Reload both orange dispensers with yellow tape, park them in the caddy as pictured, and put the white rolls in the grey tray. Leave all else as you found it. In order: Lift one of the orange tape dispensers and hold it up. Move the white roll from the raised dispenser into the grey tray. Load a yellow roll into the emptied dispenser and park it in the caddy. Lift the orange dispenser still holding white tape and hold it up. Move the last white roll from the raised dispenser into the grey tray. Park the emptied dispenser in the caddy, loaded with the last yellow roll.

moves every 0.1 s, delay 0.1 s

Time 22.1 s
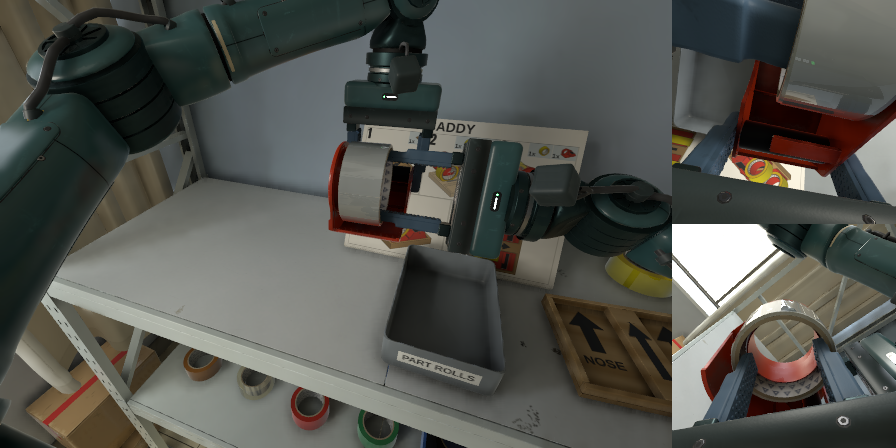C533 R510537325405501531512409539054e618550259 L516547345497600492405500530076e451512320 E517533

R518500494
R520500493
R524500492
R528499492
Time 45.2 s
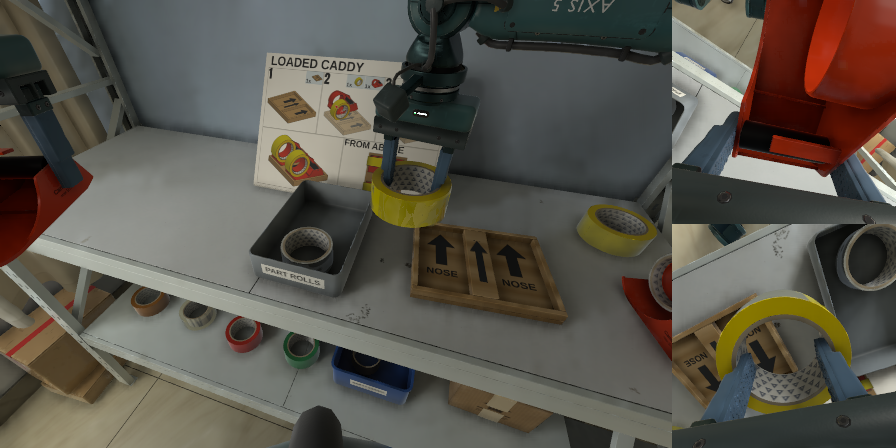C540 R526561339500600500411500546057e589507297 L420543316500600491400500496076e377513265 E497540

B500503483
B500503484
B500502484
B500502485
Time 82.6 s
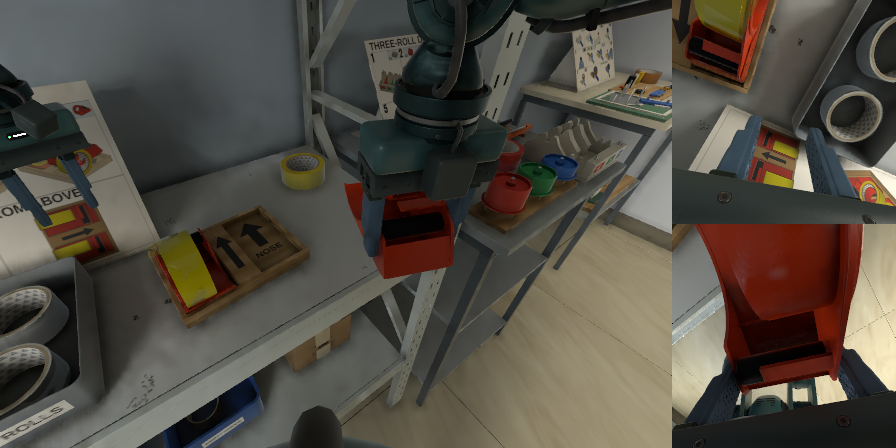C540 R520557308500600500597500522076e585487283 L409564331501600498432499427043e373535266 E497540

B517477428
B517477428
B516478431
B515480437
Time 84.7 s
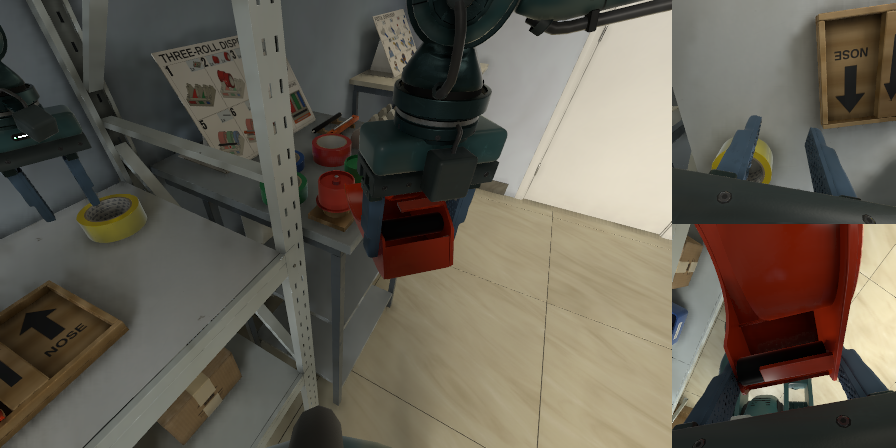C540 R520558308500600500597500522076e587487282 L406566336500600498427499431043e376535272 E497540

L473517537501515501500
L472517539501516500500
L472517538501517500500
L474516535501515501500
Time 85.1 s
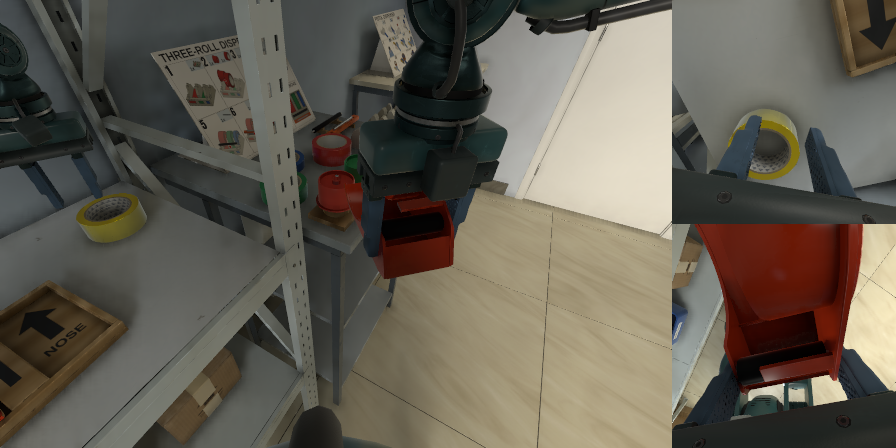C540 R520558308500600500597500522076e587487282 L393574354501600499412500452043e382535280 E497540

L478514531501513501500
L484510523501510501500
L490506514501506501500
L495503506
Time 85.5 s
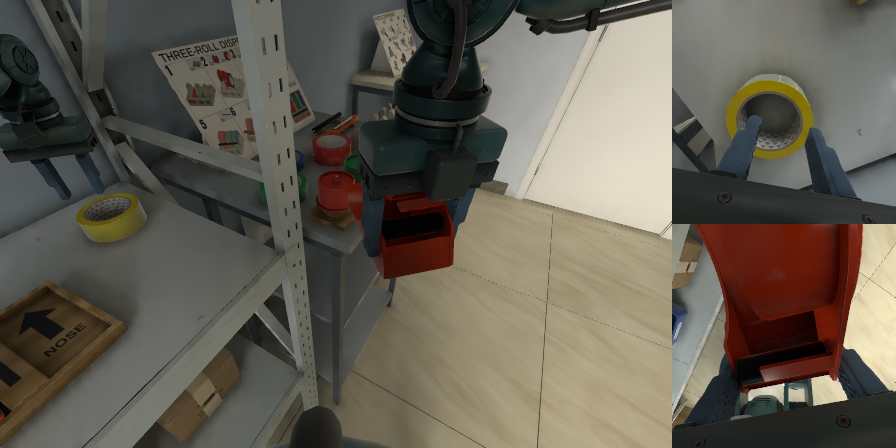C540 R520558308500600500597500522076e587487282 L385579365501600499406500467043e394535291 E497540

hold
L500500500500500500500
L500500500
hold
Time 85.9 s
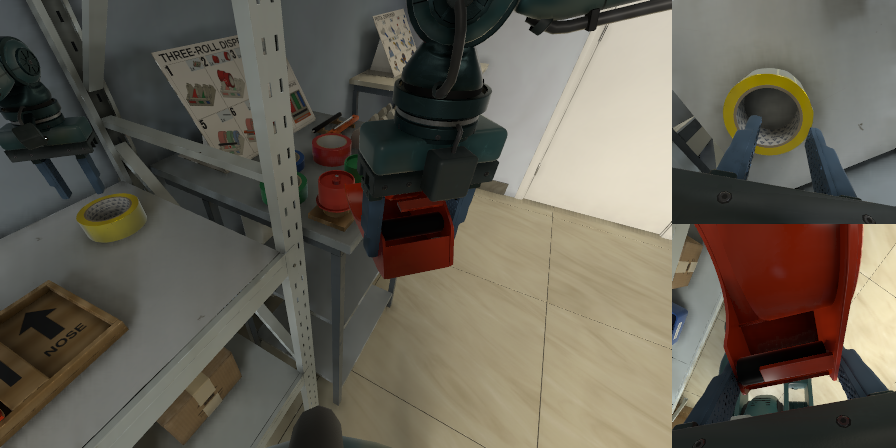C540 R520558308500600500597500522076e587487282 L384580366500600500405500469043e396535293 E497540

L500501501
L502504502
L504508505
L506516509
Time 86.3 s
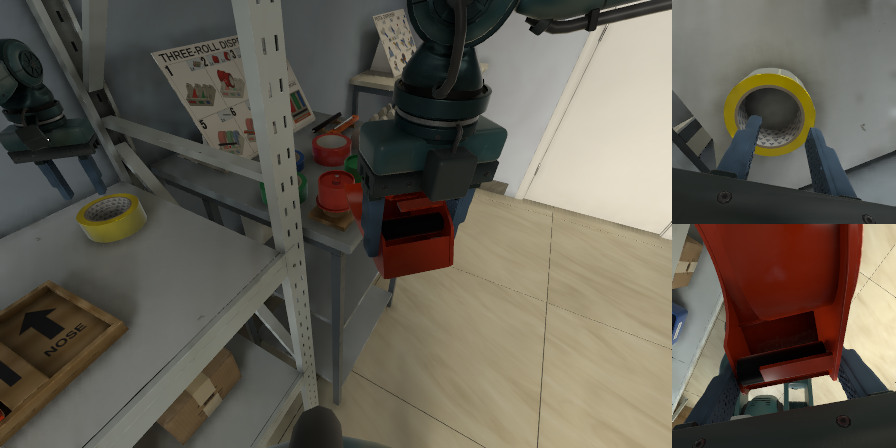C540 R520558308500600500597500522076e587487282 L385581367500600500405500469043e397536294 E497540

L507523510
L506528507
L502529503
L500522501
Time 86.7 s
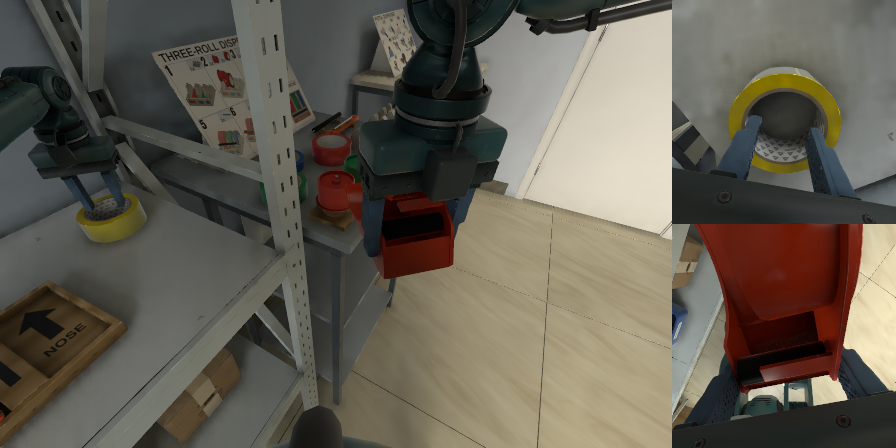C540 R520558308500600500597500522076e587487282 L387592371500600500405500469043e402540297 E497540

L500513500
L500506500
hold
hold
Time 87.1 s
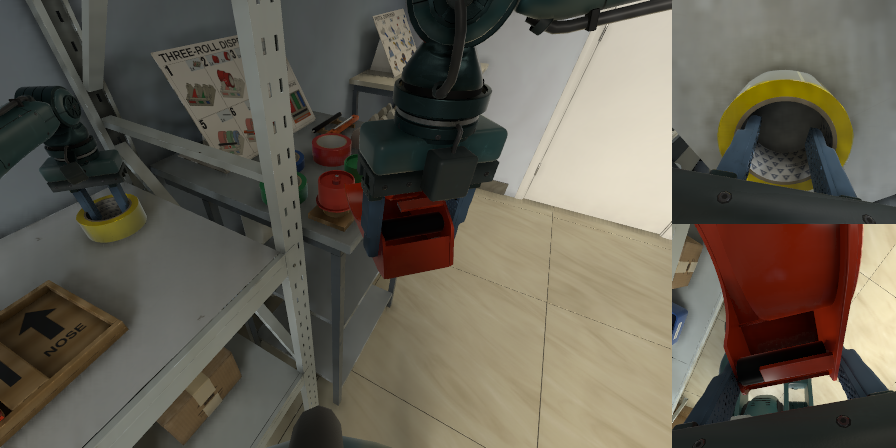C540 R520558308500600500597500522076e587487282 L387597371500600500405500469043e402543297 E497540

hold
L500499500500500500519
L500498500
L500498500
hold
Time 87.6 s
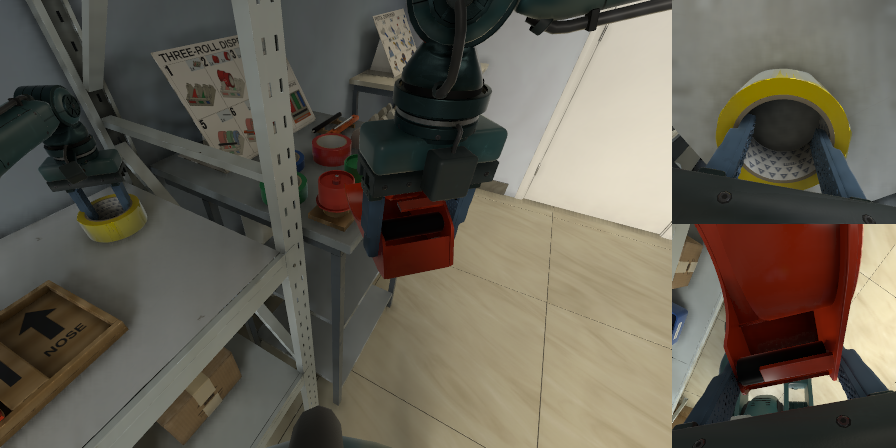C540 R520558308500600500597500522076e587487282 L387596371500600500405500469055e402543297 E497540

hold
L500498500
L500492500
L501485500
L502477498
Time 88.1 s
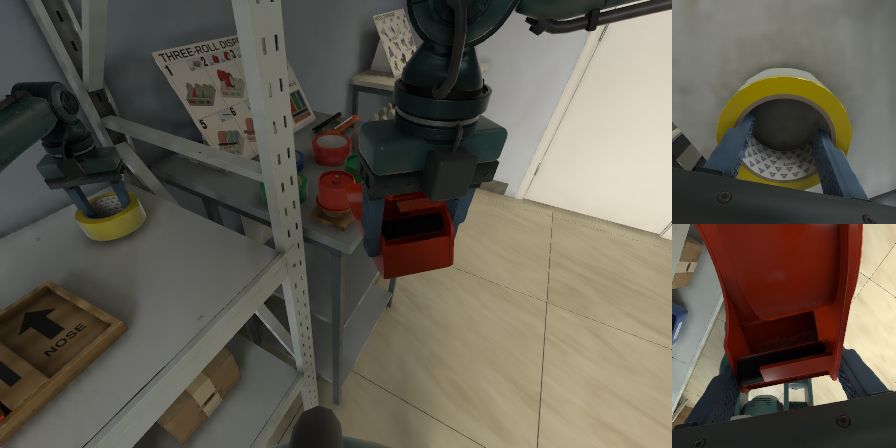C540 R520558308500600500597500522076e587487282 L387594371500600500405500469056e402542297 E497540

L503473494
L507480486e475491484
L512491479e467496475
L514496474
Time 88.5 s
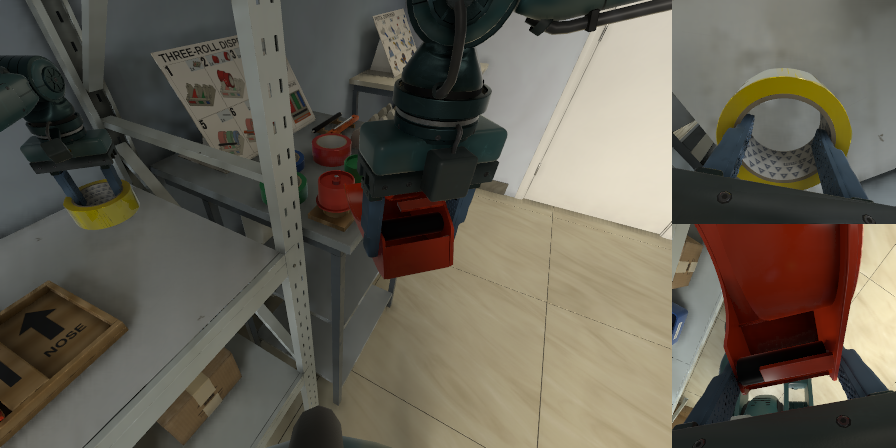C540 R520558308500600500597500522076e587487282 L390586366500600500405500469056e396539293 E497540

L518496467
L523496458
L525493455
L525488457
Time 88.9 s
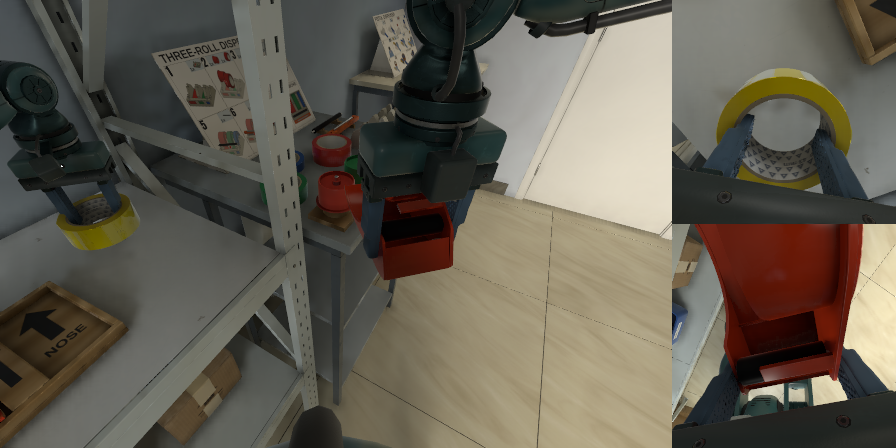C540 R520558308500600500597500522076e587487282 L398584350499600500405499469056e382540280 E497540

L526482459
L526477461
L525473464e492489485
L525469466499500498500
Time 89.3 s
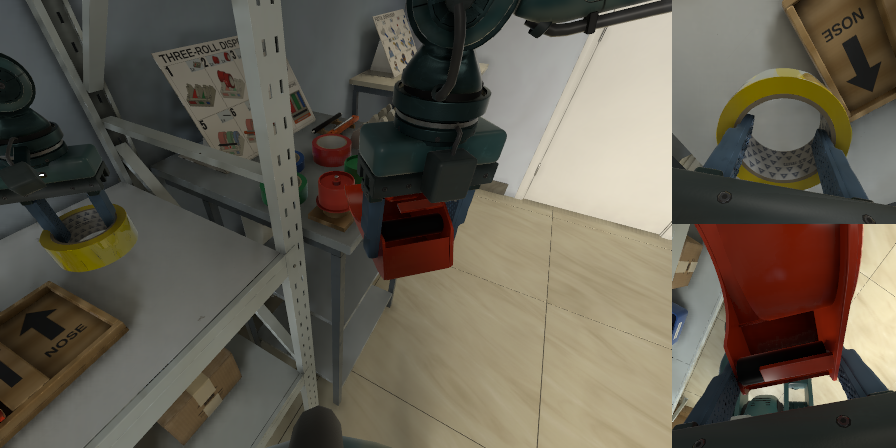C540 R520558308500600500597500522076e587487282 L409576332499600500405499469056e374539269 E497540

L524468468
L521471471
L516479479
L510486487
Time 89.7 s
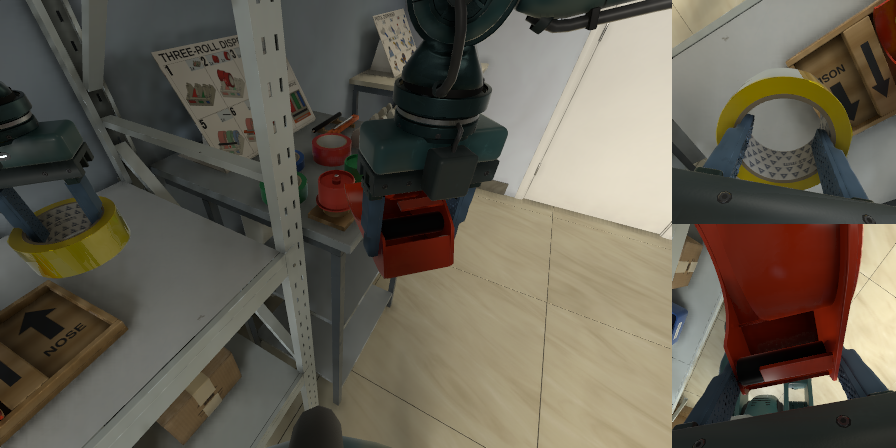C540 R520557308500600500597500522076e587487282 L418563319500600500405500469056e372534265 E497540

L505493494
hold
L501499500
hold
hold
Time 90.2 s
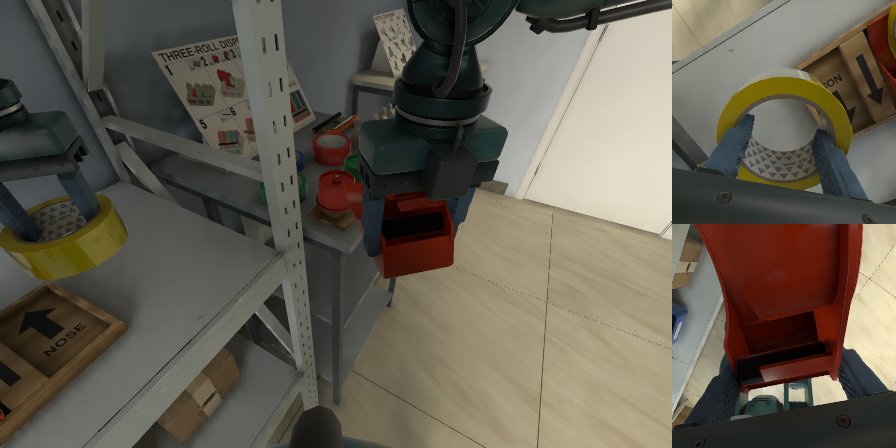C540 R520557308500600500597500522076e587487282 L420560317500600499405500469056e373533265 E497540

hold
B499501503
B498503510
B496506520
B494509531
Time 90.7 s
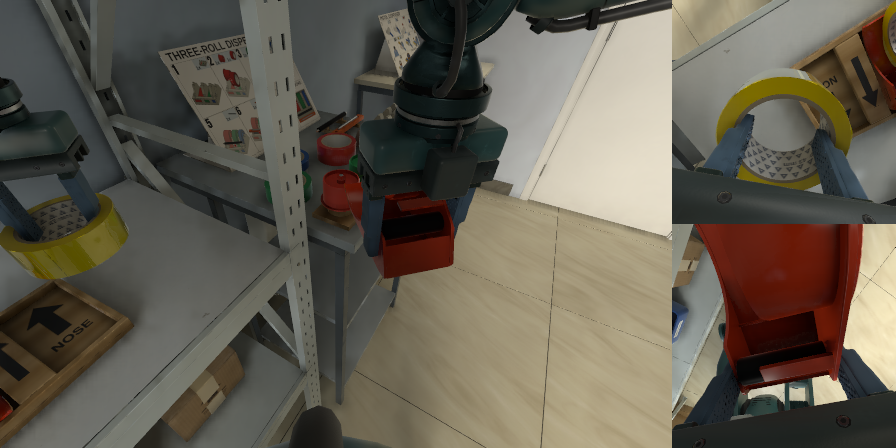C540 R520557308500600500597500522076e588487281 L420560317500600499405500469056e373533267 E497540

B492511541
B490513550
B489516558
B487518564
